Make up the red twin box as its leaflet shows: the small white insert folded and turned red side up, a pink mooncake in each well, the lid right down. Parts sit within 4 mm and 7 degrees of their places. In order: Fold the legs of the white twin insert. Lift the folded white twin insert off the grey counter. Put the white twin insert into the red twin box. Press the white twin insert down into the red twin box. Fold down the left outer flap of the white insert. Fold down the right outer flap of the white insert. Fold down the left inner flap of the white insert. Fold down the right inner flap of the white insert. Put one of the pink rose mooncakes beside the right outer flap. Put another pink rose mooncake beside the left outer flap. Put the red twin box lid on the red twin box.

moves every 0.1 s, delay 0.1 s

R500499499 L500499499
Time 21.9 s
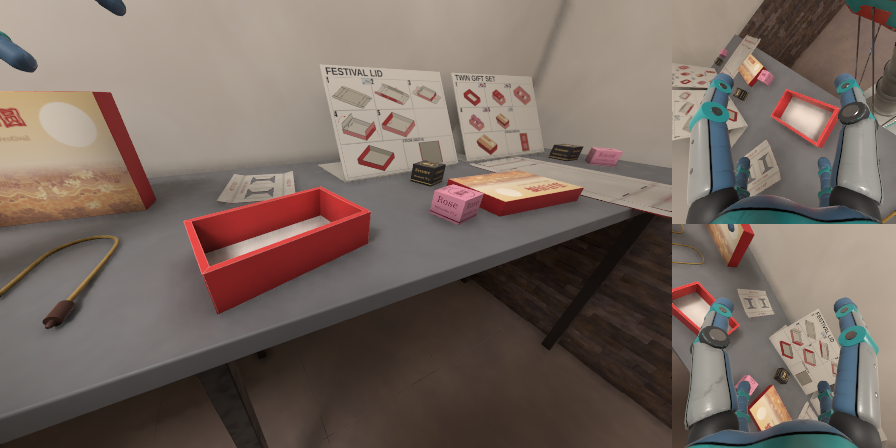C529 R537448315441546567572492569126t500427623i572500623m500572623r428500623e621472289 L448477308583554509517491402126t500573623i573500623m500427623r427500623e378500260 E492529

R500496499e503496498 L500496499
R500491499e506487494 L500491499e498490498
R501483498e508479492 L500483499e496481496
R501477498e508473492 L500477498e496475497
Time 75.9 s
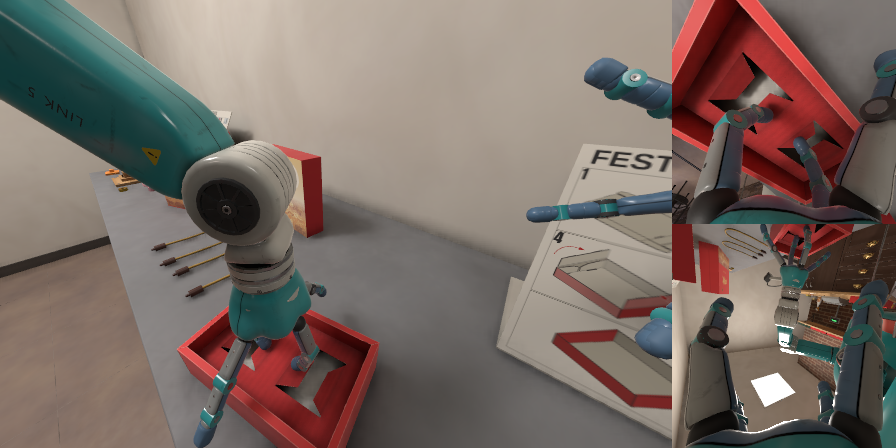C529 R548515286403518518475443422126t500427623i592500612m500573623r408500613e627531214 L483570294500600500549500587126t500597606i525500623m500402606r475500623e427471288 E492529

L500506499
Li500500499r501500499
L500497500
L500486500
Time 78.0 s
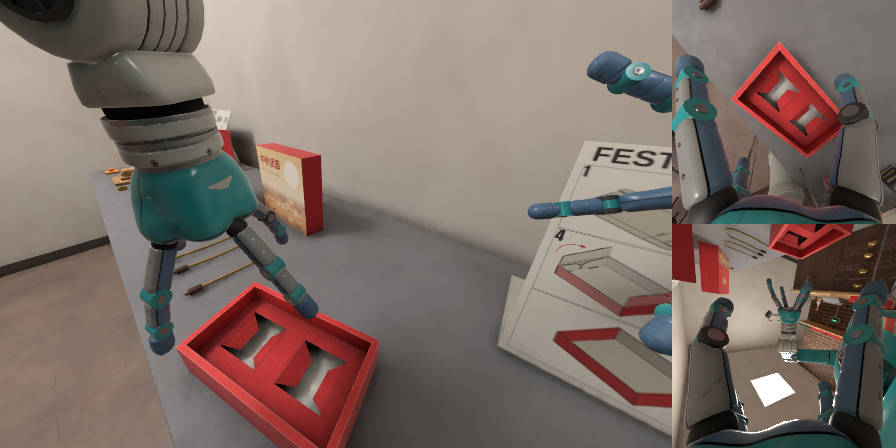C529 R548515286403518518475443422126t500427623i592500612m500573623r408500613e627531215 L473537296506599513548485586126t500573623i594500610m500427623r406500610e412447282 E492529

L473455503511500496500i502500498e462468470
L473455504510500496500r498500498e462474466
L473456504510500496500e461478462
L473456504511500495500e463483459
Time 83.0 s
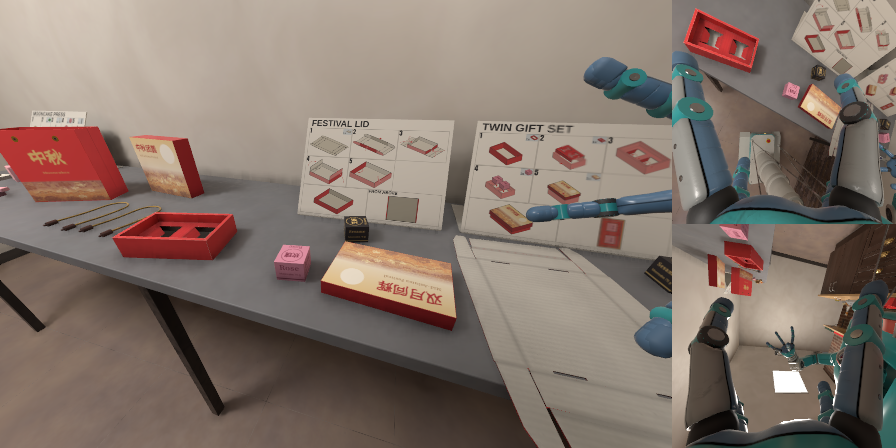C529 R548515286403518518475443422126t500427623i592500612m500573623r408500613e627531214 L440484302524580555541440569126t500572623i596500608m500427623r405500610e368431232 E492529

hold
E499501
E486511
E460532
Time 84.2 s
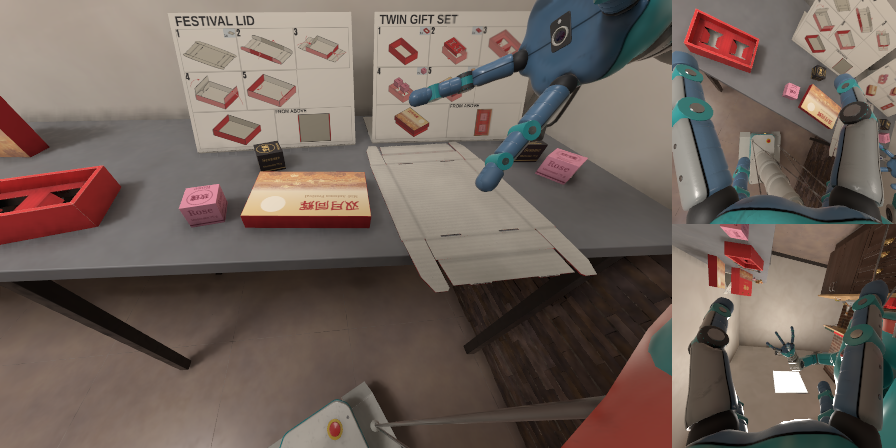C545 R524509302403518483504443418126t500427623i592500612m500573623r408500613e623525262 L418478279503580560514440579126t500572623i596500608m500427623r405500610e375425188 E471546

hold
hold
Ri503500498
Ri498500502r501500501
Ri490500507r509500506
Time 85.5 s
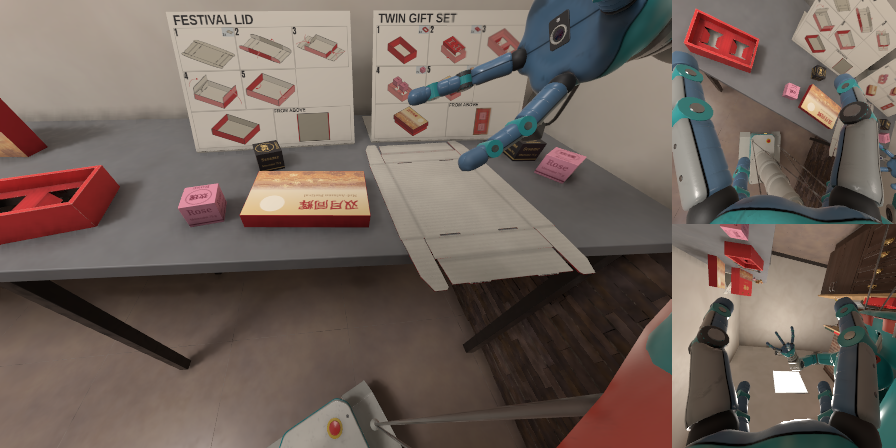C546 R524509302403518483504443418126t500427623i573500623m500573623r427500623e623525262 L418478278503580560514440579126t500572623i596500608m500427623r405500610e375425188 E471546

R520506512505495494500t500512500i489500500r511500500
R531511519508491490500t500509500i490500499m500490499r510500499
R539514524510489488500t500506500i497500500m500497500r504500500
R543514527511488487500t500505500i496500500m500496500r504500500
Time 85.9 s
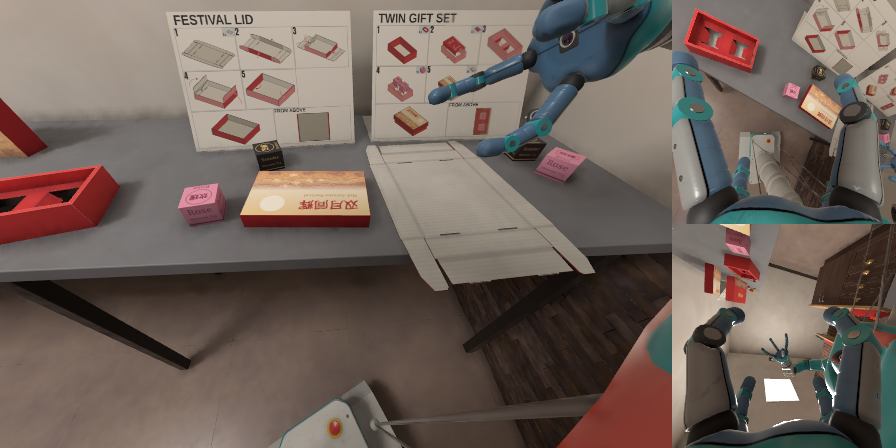C546 R533513307407528477506449414106t500441623i560500624m500560623r440500624e627520267 L418478278503580560514440579126t500572623i596500608m500427623r405500610e375425188 E471546

R544515527511487486500t500497500m500497500r502500500
R544515527511487485500t500499501i490500501m500490501r510500501e507478523
R544515528511487485500t500501500i498500500m500498500r502500500
R544516528511487485500i496500500m500496500r504500500
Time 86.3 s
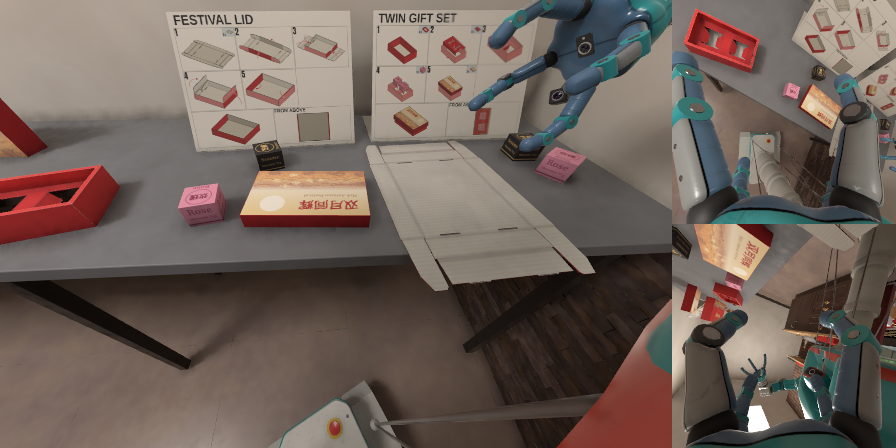C546 R552520318420550466514461409100t500442624i555500624m500555624r445500624e631510276 L418478278503580560514440579126t500572623i596500608m500427623r405500610e375425188 E471546

R543516527511487486500t500502499i502500499m500502499r498500499
R544516526512487486500t500501500i498500500m500498500r502500500e507469517
R544516526512487486500i502500500m500502500r498500500e507466516
R544515527512488485500i502500500m500502500r498500500e505465516
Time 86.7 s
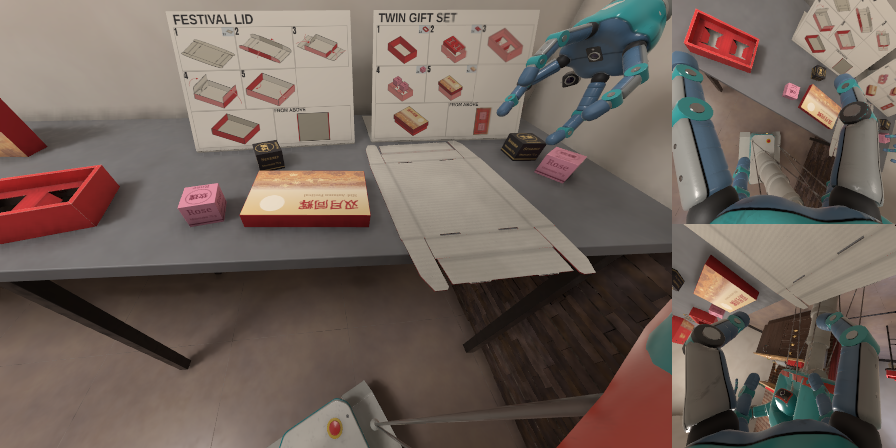C546 R569527328437568462523470407095t500445623i553500624m500553623r447500623e634499284 L418478278503580560514440579126t500572623i596500608m500427623r405500610e375425187 E471546

R543516526511488485500e501472515
R543516526511487486500
R544516527512487486500
R544516527512487485500
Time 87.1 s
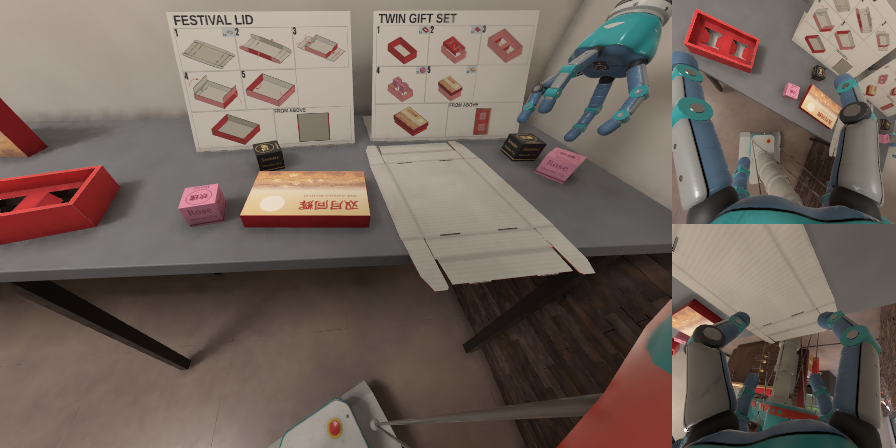C546 R592535341464587466537480409096t500445624i554500624m500554623r446500623e634488291 L418478279503580560514440579126t500572623i596500608m500427623r405500610e375425188 E471546

R544516526512487485500
R543516526512487486500
R543516526511488486500
R541518525510489487500
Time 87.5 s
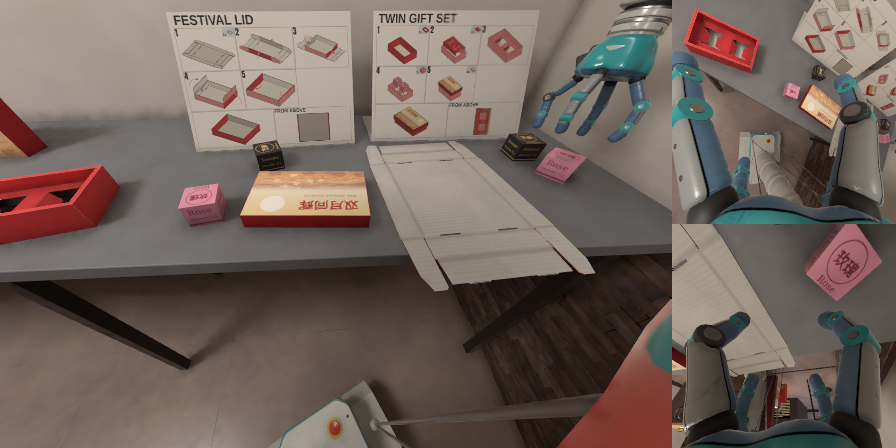C546 R612543353490597477551485415096t500445624i555500624m500554623r446500623e633484295 L418478278503580560514440579126t500572623i596500608m500427623r405500610e375425188 E471546

R536519522509491490500
R528520516506494494500
R519517511503497497500
R510511506
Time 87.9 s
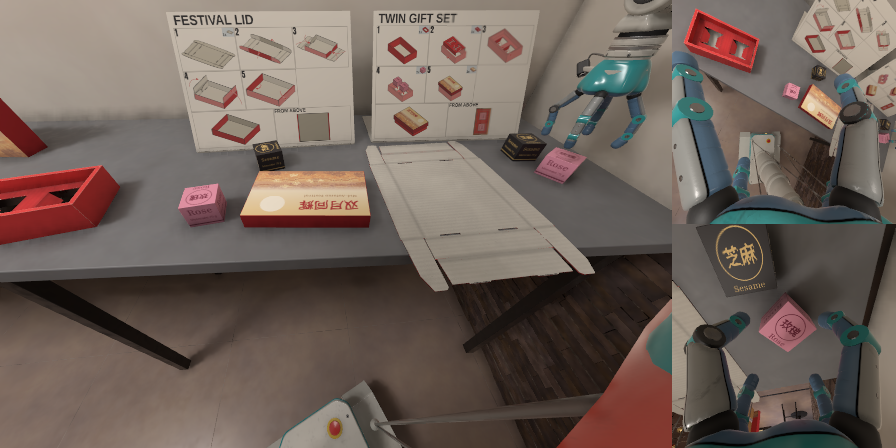C546 R628551362507599488560486421096t500445624i555500624m500554623r446500623e630486297 L418478278503580560514440579126t500572623i596500608m500427623r405500610e375425188 E471546

R503505502
hold
hold
R498505498t500504500i498500500m500497500r503500500
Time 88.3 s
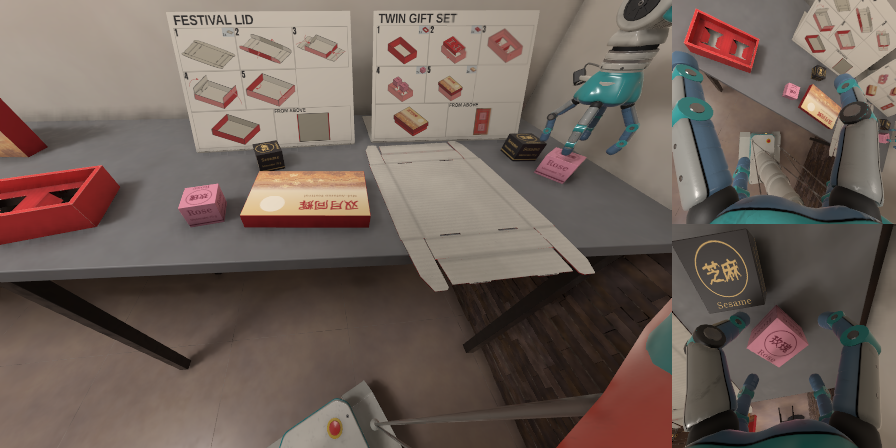C546 R631555364508599489560486421096t500445624i555500624m500554623r446500623e629488299 L418478278503580560514440579126t500572623i596500608m500427623r405500610e375425188 E471546

R497511496501500499500t500512500i489500500m500489500r511500500
R496516495m500489500r511500500
R497516497i489500500m500489500r511500500
R498512498t500504500i489500500m500488500r512500500
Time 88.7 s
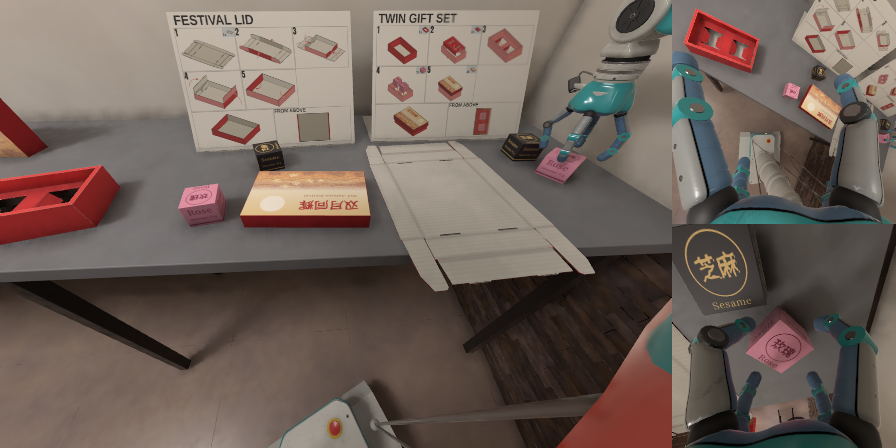C546 R629559363509599490560486421079t500454624i547500624m500547623r453500623e629490298 L418478279503580560514440579126t500572623i596500608m500427623r405500610e375425188 E471546

R500506499t500503500i488500500m500488500r512500500
Rt500506500i488500500m500488500r512500500
R500499500t500512500i489500500m500494500r506500500
Rt500513500i497500500m500500499r500500499
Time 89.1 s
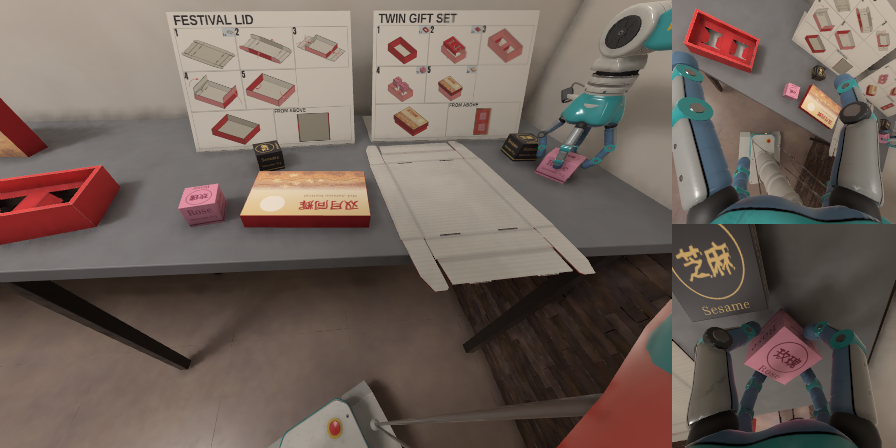C546 R629563362509599489560486421062t500459624i535500624m500535624r465500624e628492298 L418478279503580560514440579126t500572623i596500608m500427623r405500610e375425188 E471546

Rt500503499i492500498m500492498r508500498
Rt500508496i480500493m500479493r521500493
Rt500515493i470500486m500468486r531500487
Rt500518493i469500486m500468486r531500487
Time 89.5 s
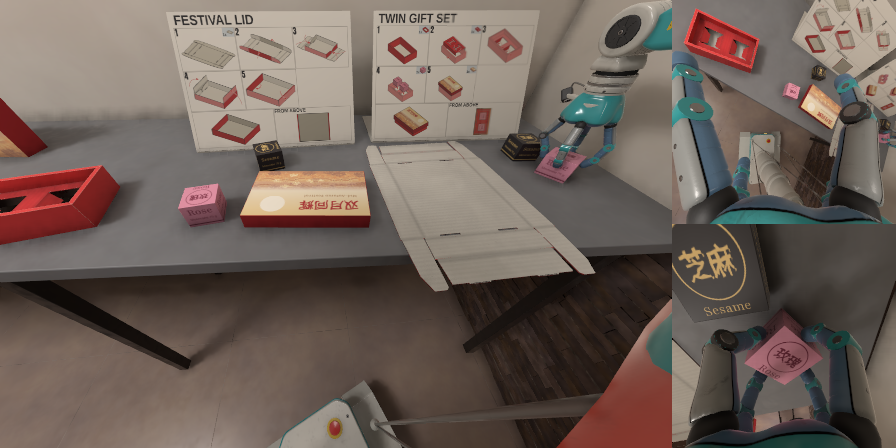C546 R629563362509599490560486421055t500466623i533500624m500533623r466500623e628492298 L418478279503580560514440579126t500572623i596500608m500427623r405500610e375425188 E471546

hold
R500497500m500470487
R500490500
R500481499i470501487r530501487e504495499
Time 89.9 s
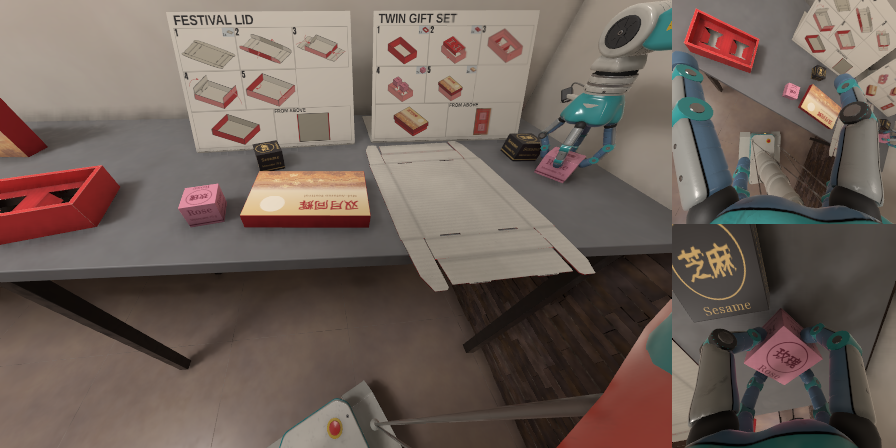C546 R629563362509599489560486421053t500467623i532500623m500532623r467500623e628492298 L418478279503580560514440579126t500572623i596500608m500427623r405500610e375425188 E471546

R500467499
R497457498500499500500
R485459498501495500500
R471470498503492501500
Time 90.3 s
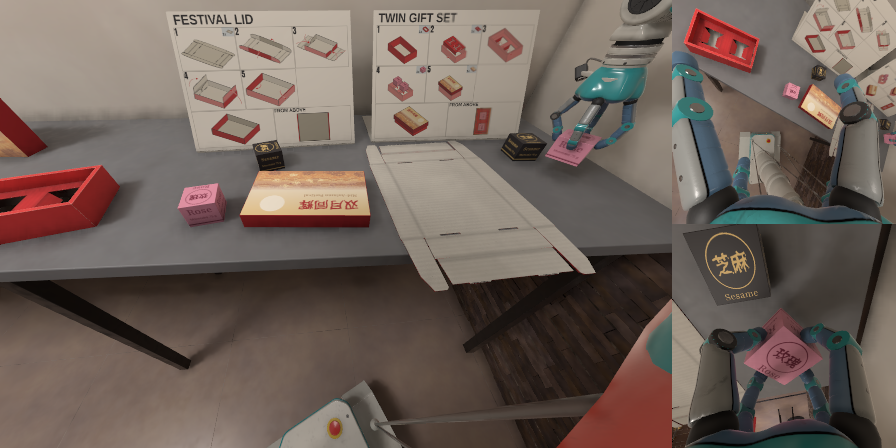C546 R628550362509599490561487422053t500467622i532500623m500532623r467500623e631486297 L418478279503580560514440579126t500572623i596500608m500427623r405500610e375425188 E471546

R459481499505489502500
R450488498505486503500
R446492498506485503500t500516494i470501487r530501487
R446492498506485503500i470501487r530501487
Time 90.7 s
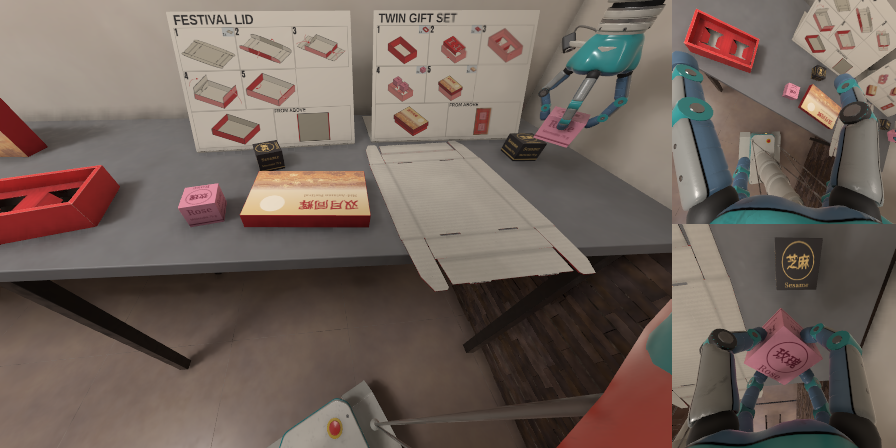C546 R611541362508600498573493432053t500467622i532500623m500532623r467500623e632481296 L418478279503580560514440579126t500572623i596500608m500427623r405500610e375425188 E471546

R446492498506485503500i470501487r530501487e491512509
R446492498506485503500i470501487r530501487
R447492498507485503500i470502487r530502487
R447492497507485502500i470502487r530502487
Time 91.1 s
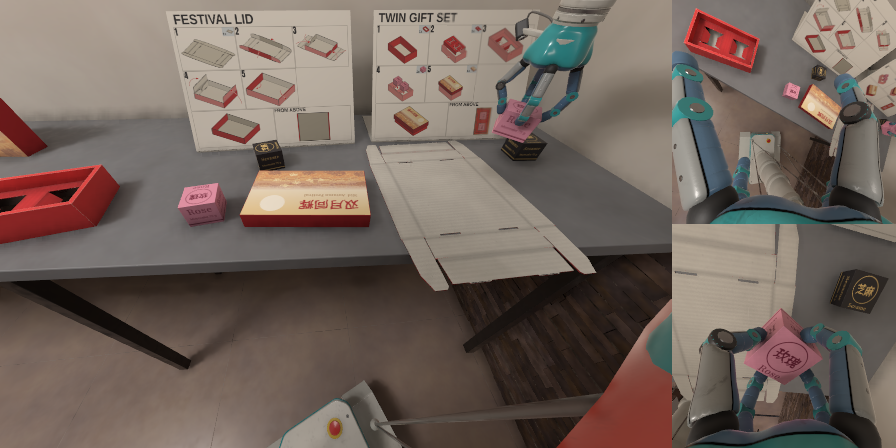C546 R588539362504600508587501450053t500467622i532500623m500532623r467500623e629485300 L418478278503580560514440579126t500572623i596500608m500427623r405500610e375425188 E471546

R448493492506485502500i470502487r530502487
R449493486506485503500i470502487r530502487
R451494479506485503500i470502487r530502487
R453494474506485503500i470502487r530502487e486515507
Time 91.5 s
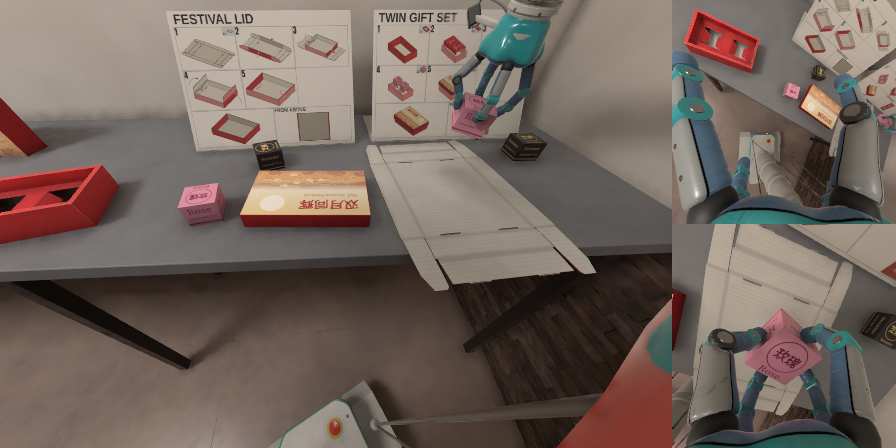C546 R565536360497598518595508471053t500467622i532500623m500532623r467500623e623489305 L418478279503580560514440579126t500572623i596500608m500427623r405500610e376425187 E471546

R453494472506485503500i470502487r530502487
R453494472506485503500i470502487r530502487
R453494473507485503500i470502487r530502487
R453494473507485503500i470502487r530502487
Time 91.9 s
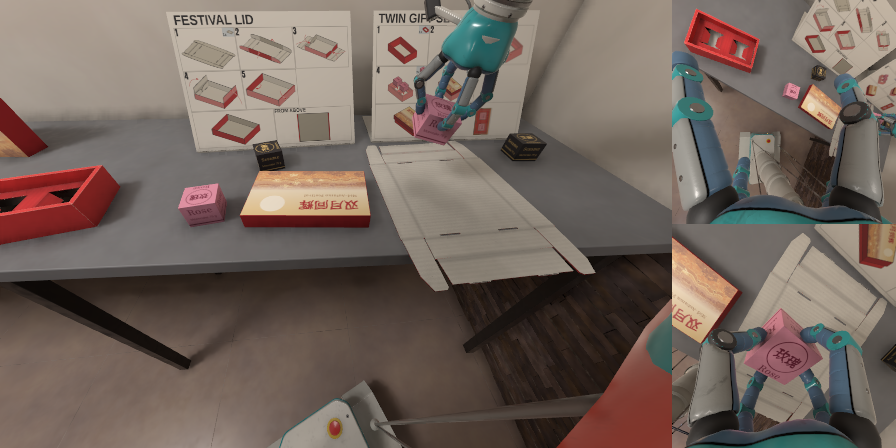C546 R546535350490596525599513491053t500467622i532500623m500532623r467500623e616496310 L418478279503580560514440579126t500572623i596500608m500427623r405500610e375425188 E471546

R454494472506485503500i470502487r530502487
R454494472506485502500i470502487r530502487
R454494473506485502500i470502487r530502487
R453494473506484503500i470503487r530503487
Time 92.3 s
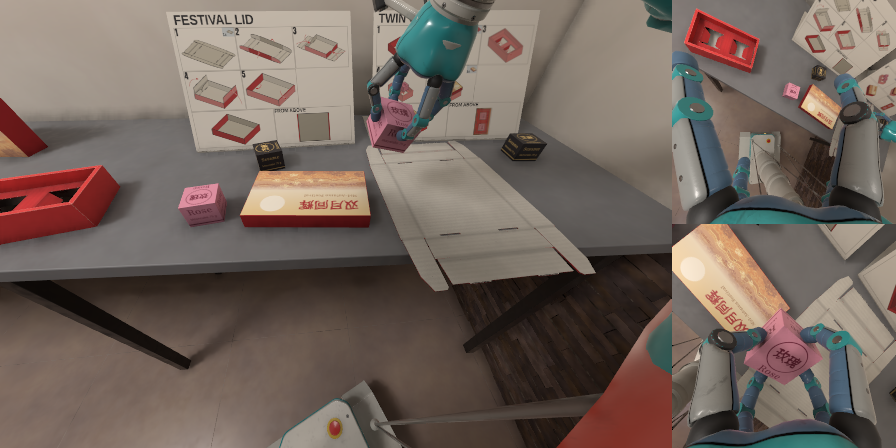C546 R523532337479593531597516518053t500467622i532500623m500532623r467500623e603501316 L418478278503580560514440579126t500572623i596500608m500427623r405500610e375425188 E471546

R453494473506484503500i470503487r530503487
R454495473506485503500i470503487r530503487e457512507
R460495476505487502500i470503487r530503487
R469496481504490502500i470503487r530503487
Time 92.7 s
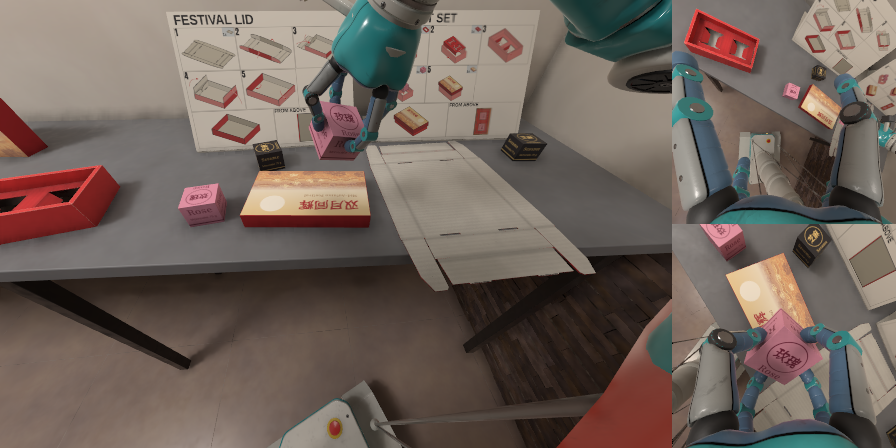C546 R501530326468589533589517541053t500467622i532500623m500532623r467500623e586506320 L418478279503580560514440579126t500572623i596500608m500427623r405500610e376425188 E471546

R481496488503494502500i470503487r530503487
R491497494502497501500i470503487r530503487
Ri470503487r530503487
R500499499i470503487r530503487
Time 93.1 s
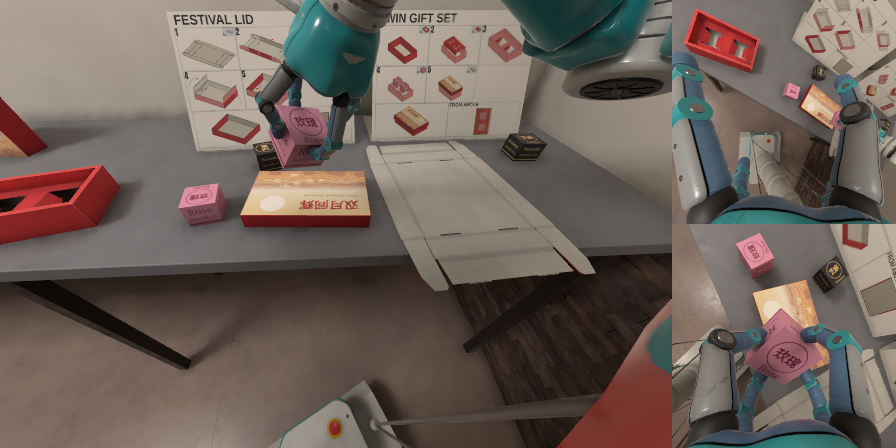C546 R492529321463587534585516551053t500467622i532500623m500532623r467500623e576508321 L418478279503580560514440579126t500572623i596500608m500427623r405500610e376425188 E471546

Ri470503487r530503487
Ri470503487r530503487
Ri470503487r530503487
Ri470503487r530503487
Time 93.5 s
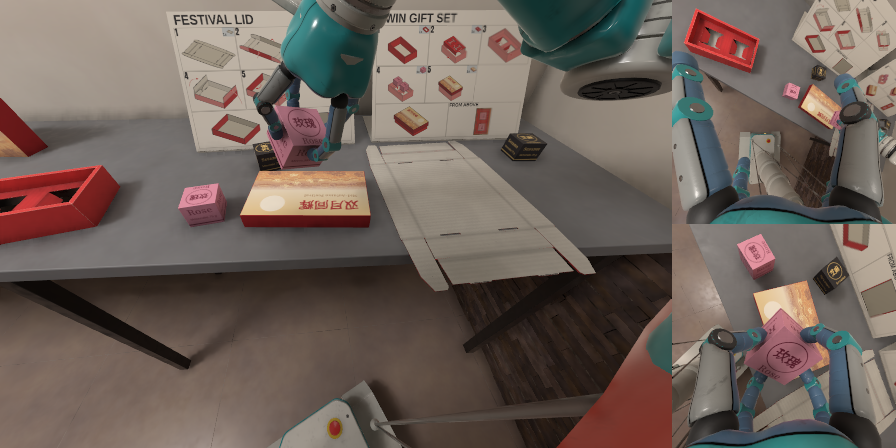C546 R492529321463586534584516551053t500467622i532500623m500532623r467500623e576508321 L418478279503580560514440579126t500572623i596500608m500427623r405500610e375425188 E471546

Ri470503487r530503487
Ri470504487r530504487
Ri470504487r530504487
Ri470504487r530504487
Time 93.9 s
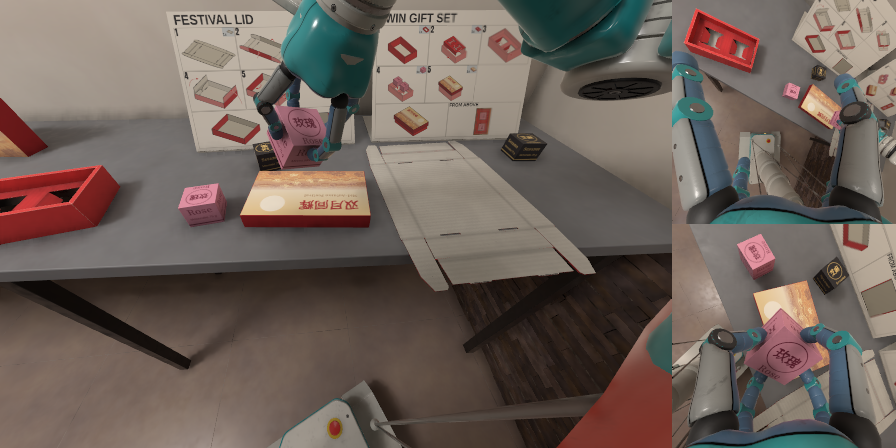C546 R492529321463586534584516551053t500467622i532500623m500532623r467500623e576508321 L418478279503580560514440579126t500572623i596500608m500427623r405500610e376425188 E471546

Ri470504487r530504487
Ri470504487r530504487
Rt500516495i470504487r530504487 B500500502
Ri470504486m500469486r530504486 B500500507
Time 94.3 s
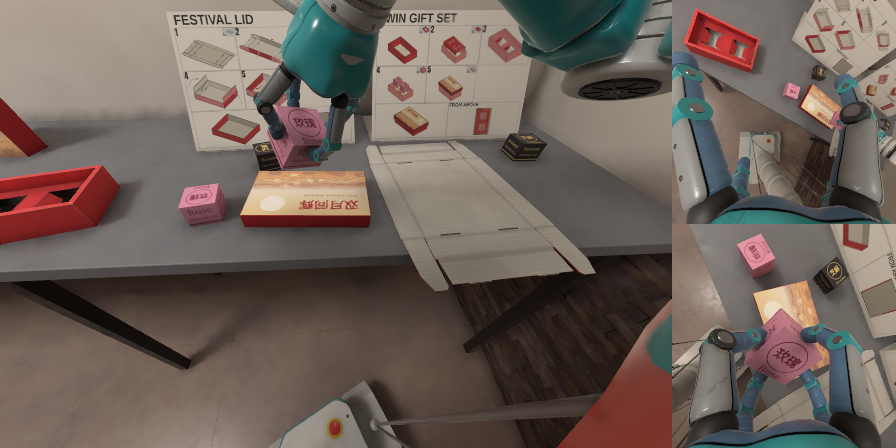C546 R492530321463586534584516551053t500467622i532500623m500532623r467500623e576508321 L418478279503580560514440579126t500572623i596500608m500427623r405500610e376425187 E471546

Ri470504486r530504486 B500500517
Ri470504486r530504486 B500500527
Ri470504486r530504487 B500501535
Ri470504486r530504487 L500499498 B501502542
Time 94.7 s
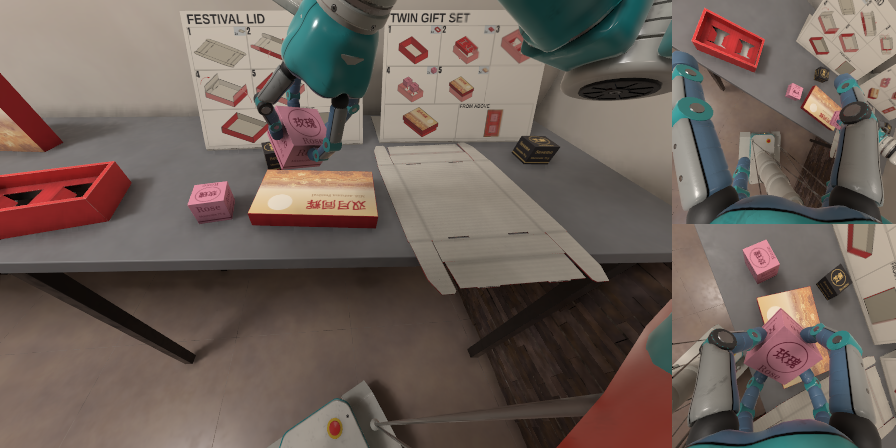C546 R492530321463586534584516551053t500467622i532500623m500532623r468500623e576508321 L418478278503580560514440579126t500572623i596500608m500427623r405500610e375425187 E471546

R499499500i470504486r530504487 B501503550
Ri470504486r530504487 B501504556
Ri470504487r530504487 L500498499 B501506562
R501499499500499500500i470504487r530504487 B502508567
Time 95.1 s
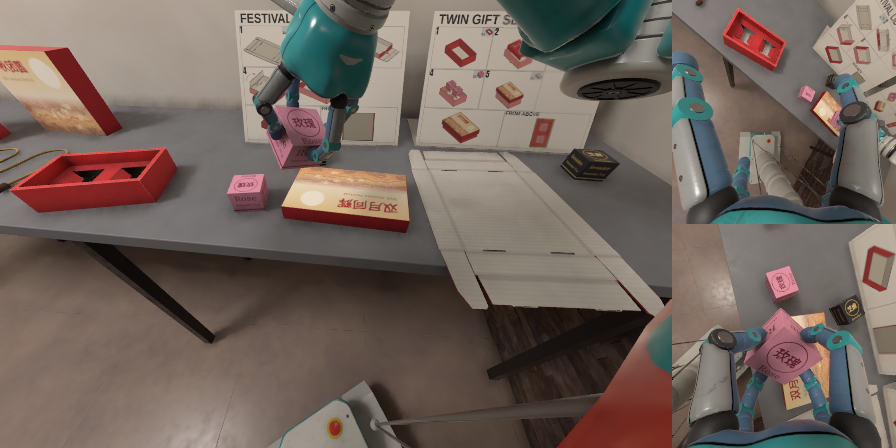C546 R491530321463586534584516551053t500467622i532500623m500532623r468500623e576508321 L418478278503580560514440579126t500572623i596500608m500427623r405500610e376425187 E471546

R500499500i470504486r530504487 B502510572
Ri470504486r530504487 B502512575
R499498500t500515495i470504486r530504487 B502513578
R500498499i470504487r530504487 B502516577
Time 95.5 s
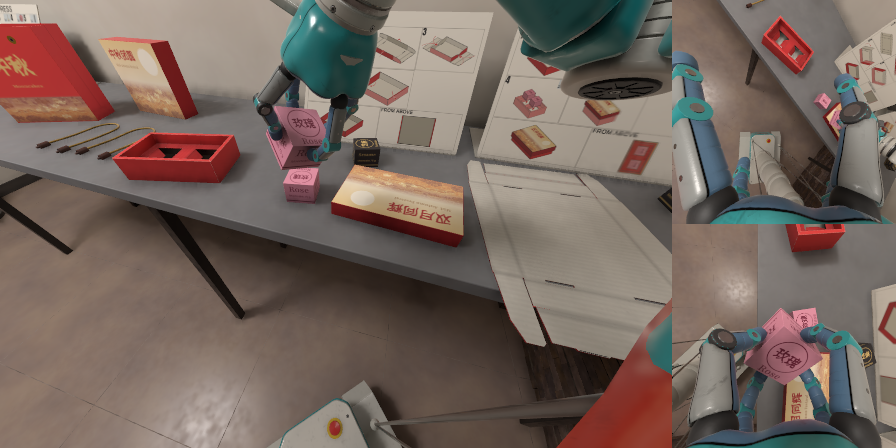C546 R491530321463587534584516552053t500467622i532500623m500532623r468500623e577508321 L417478278503580560514440579126t500572623i596500608m500427623r405500610e376425187 E471546

Ri470504487r530504487 L500499499 B503519574
Ri470504487r530504487 B502521572
Ri470504486r530504487 B502523570
Ri470504486r530504487 B501525570
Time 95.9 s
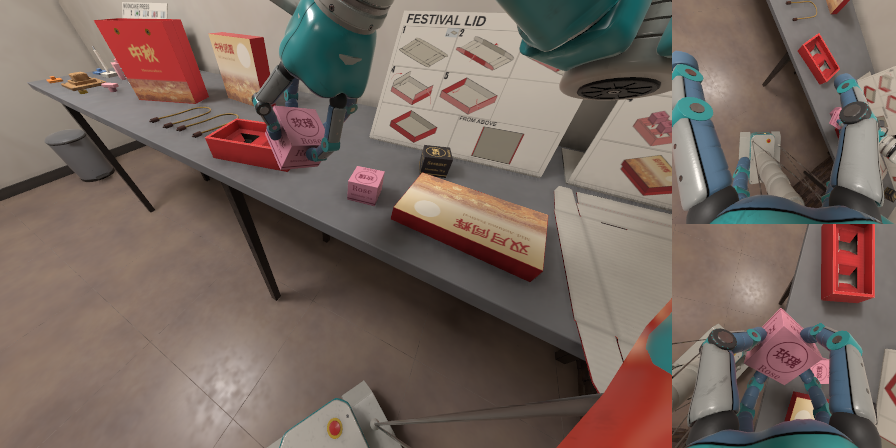C546 R491530321463587534584516552053t500466622i532500623m500532623r468500623e576508322 L417478278503580560514440579126t500572623i596500608m500427623r405500610e376425187 E471546

Ri470504487r530504487 B501528566
Ri470504487r530504487 B500531558
Ri470504487r530504487 B500533555
Ri470504486r530504487 B499535549
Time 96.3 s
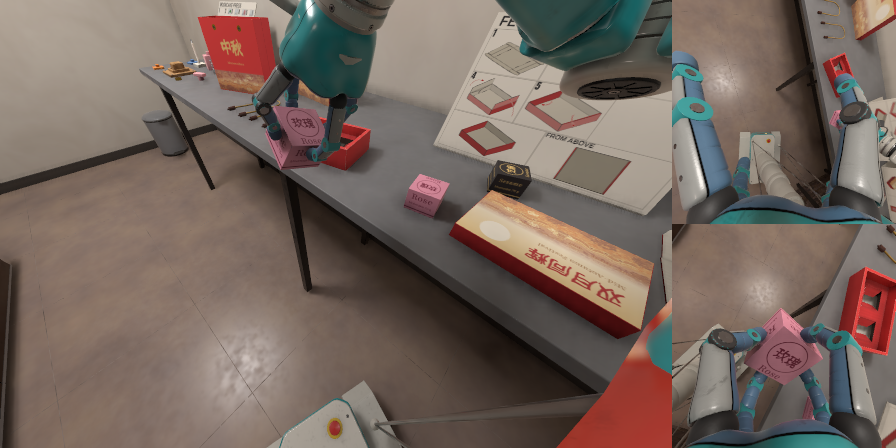C546 R491530321463587534584516552053t500466622i532500623m500532623r468500623e576508322 L417478278503580560514440579126t500572623i596500608m500427623r405500610e376425187 E471546

Ri470505486r530505487 B499537538
Ri470505487r530505487 B498539532
Ri470505486r530505487 B498541527
Ri470505486r530505487 B497542519
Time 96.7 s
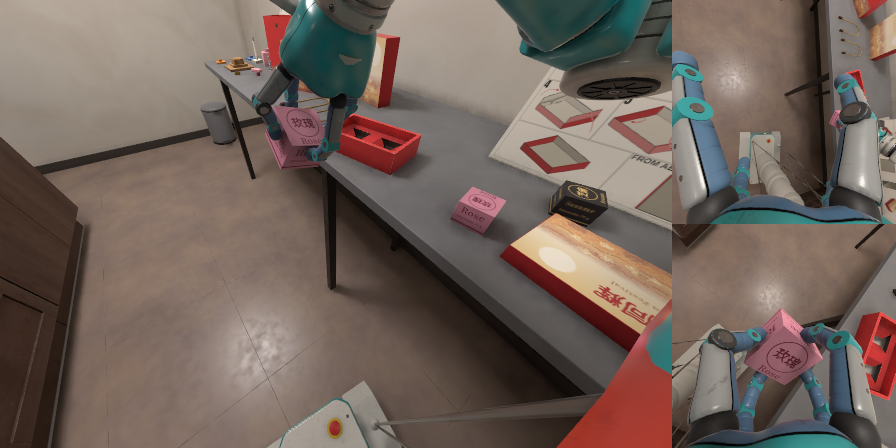C546 R491530321463586534584516552053t500466622i532500623m500532623r468500623e576508322 L417478278503580560514440579126t500572623i596500608m500427623r405500610e375425187 E471546

Ri470505486m500468485r530505487 B497544511
R502499499500501500500i470505486r530505487 L501499500 B496544508
Ri470505486r530505486 B497545504
Ri470505486m500469486r530505487 B503545505
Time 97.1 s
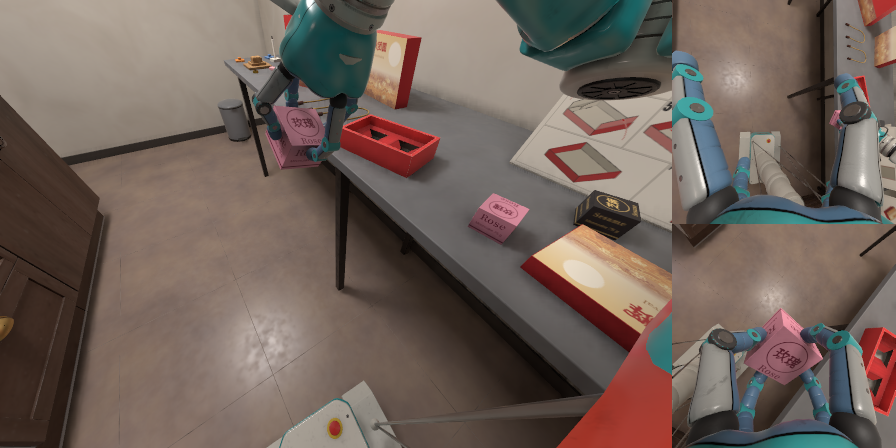C546 R491530321463587534584516552053t500466622i532500623m500532623r468500623e576508321 L417478278503580560514440579126t500572623i596500608m500427623r405500610e376425187 E471546

Ri470505486r530505487 B513545503
Ri470505486r530505487 L498500502 B524545487
Ri470505486r530505486 B534543481
Ri470505486r530505486 B543542479
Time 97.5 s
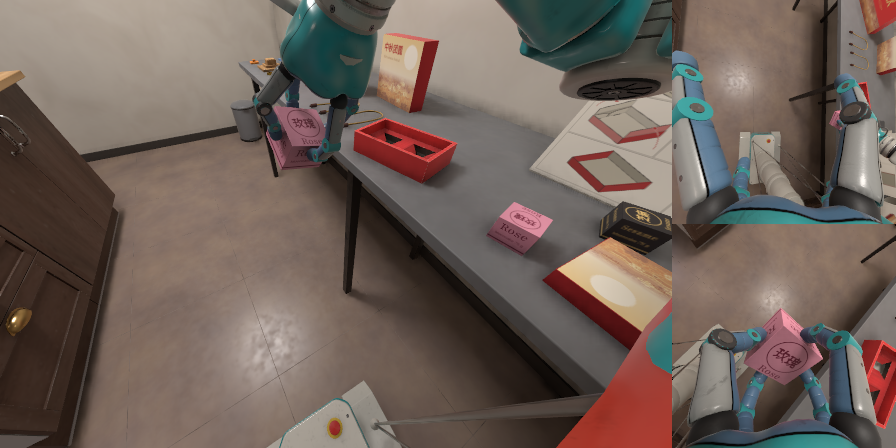C545 R491529321463586534584516551053t500466622i532500623m500532623r468500623e576508322 L417478278503580560514440579126t500572623i596500608m500427623r405500610e375425188 E471546

Ri470505486r530505486 B551541479
Ri470505486r530505486 B558540478
Ri470505486r530505486 B563539478
R500499502i470505487r530505487 B566538478
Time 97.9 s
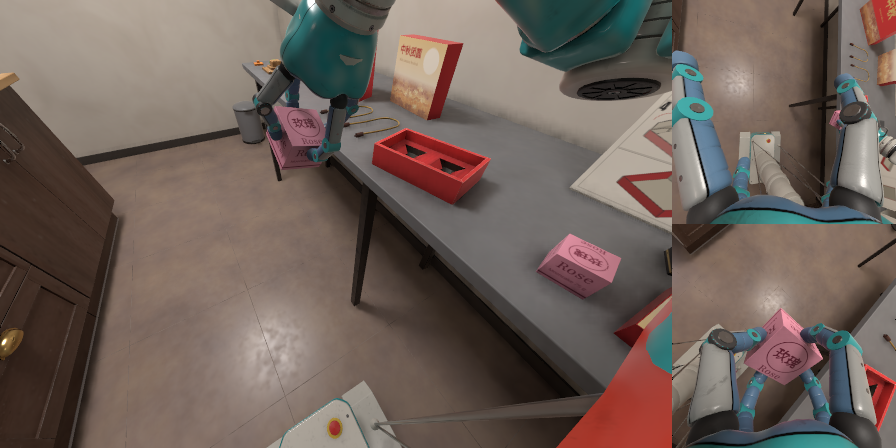C545 R491529321463586534584516551053t500466622i532500623m500532623r468500623e576508322 L418478278503580560514440579126t500572623i596500608m500427623r405500610e375425188 E471546

Ri470505487r530505487 B568537477
Ri470505486r530505486 B568536477
Ri470505486r530505486 L501498499 B567535477
Ri470505486r530505486 B563534477
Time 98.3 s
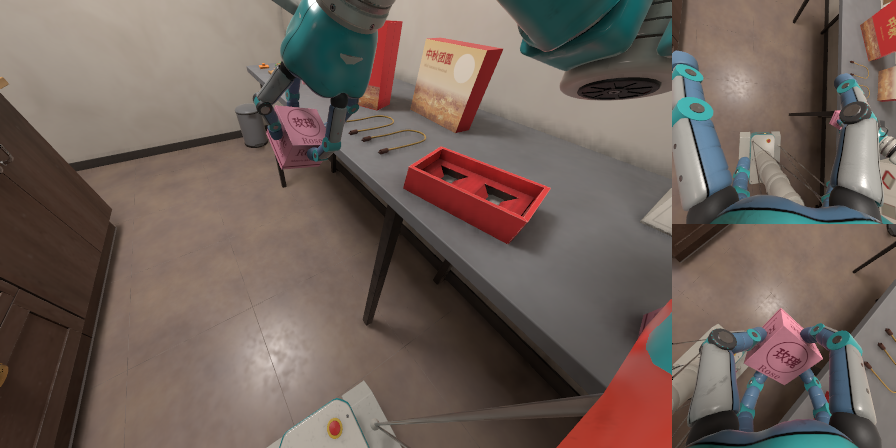C546 R491529321463587534584516551053t500466622i532500623m500532623r468500623e576508322 L417478278503580560514440579126t500572623i596500608m500427623r405500610e375425187 E471546

Ri470505487r530505487 B557533477
Ri470505487r530505487 B551532477
Rt500514495i470505486r530505486 B543531476
Ri470505486r530505486 B534531476
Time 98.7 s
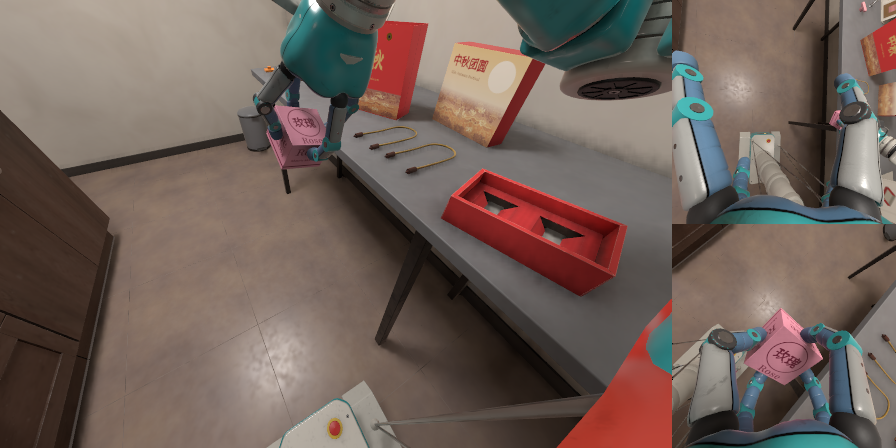C546 R491530321463587534584516551053t500466622i532500623m500532623r468500623e576508321 L418478279503580560514440579126t500572623i596500608m500427623r405500610e376425187 E471546

Ri470505486r530505486 B525530476
Ri470505486m499468485r530505486 B514530476
R502498497i470505486r530505487 B505530475
Ri470505487r530505487 B501530473
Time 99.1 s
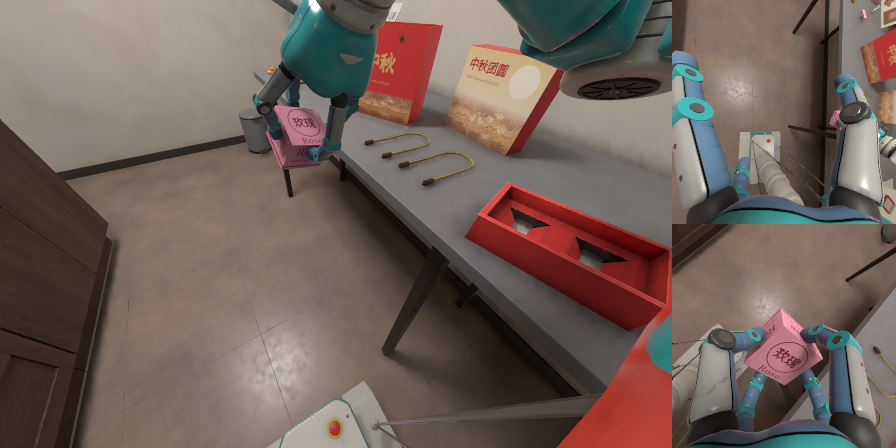C546 R492530321463587534584516551053t500466622i532500623m500532623r468500623e577507321 L418478279503580560513440579126t500572623i596500608m500427623r405500610e376425187 E471546

Ri470505487m499469486r530505487 B501528480
Rt500514496i470505486r530505487 B502528476
Ri470505487r530505487 B503527463
Ri470505487r530505487 B504526454
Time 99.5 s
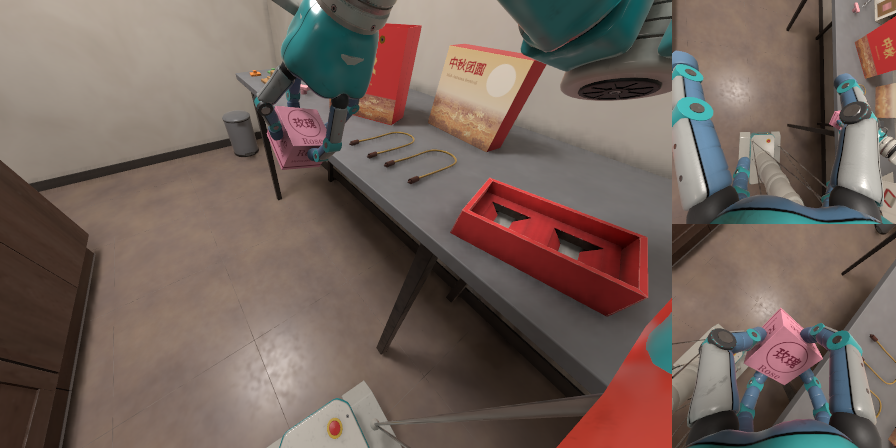C546 R492530321463587534584516551053t500466622i532500623m500532623r468500623e577508321 L418478278503580560514440579126t500572623i596500608m500427623r405500610e375425189 E471546

Ri470505486m499468485r530505486 L502499500 B505525446
R501499500i470505486r530505486 B505524435
Ri470505486m499469485r530505486 B506523426
Ri471505487m499469486r530505487 B507521419
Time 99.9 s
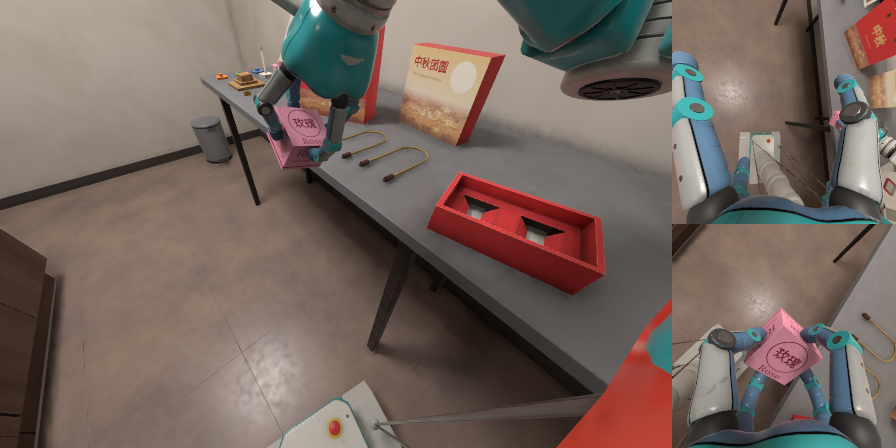C546 R492530321463587534584516551053t500466622i532500623m500532623r468500623e577508322 L418478279503580560514440579126t500572623i596500608m500427623r405500610e376425188 E471546

Ri471505486r530505487 B507519413
Ri470505486m499470486r530505486 L500499501 B507517407
R501498500i470505486r530505486 B507514404
Ri471505486r530505487 L501498500 B507511402
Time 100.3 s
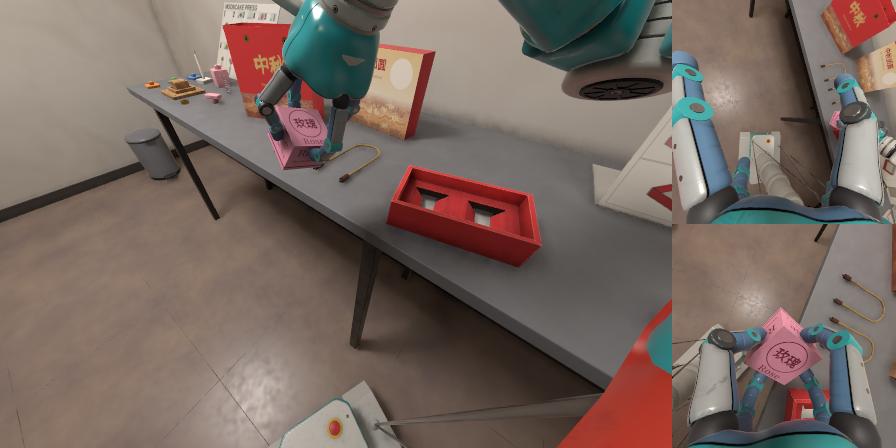C546 R492530321463587534584516551053t500466622i532500623m500532623r468500623e579508320 L418478279503580560514440579126t500572623i596500608m500427623r405500610e374425192 E471546

Ri471506486r530506487 B507508403
Ri471506487m499469486r530506487 L501499500 B508505405
R500499500i471506487r530506487 B508502408
Ri471506487r530506487 B509499410
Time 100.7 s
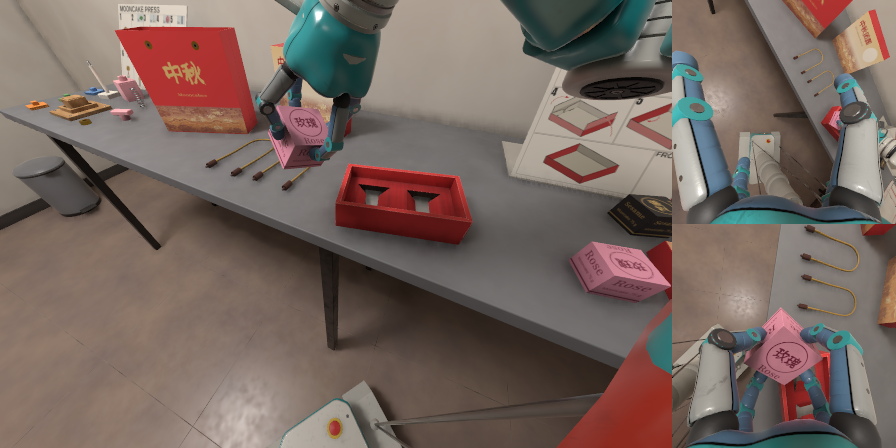C546 R492529321463587534584516551053t500466622i532500623m500532623r468500623e577508322 L418478279503580560514440579126t500572623i596500608m500427623r405500610e375425188 E471546

R501499500i471506487r530506487 B509496415
Ri471506487r530506487 B510494419
Ri471506487r530506487 B510492427
Ri471506487r530506487 B510489435
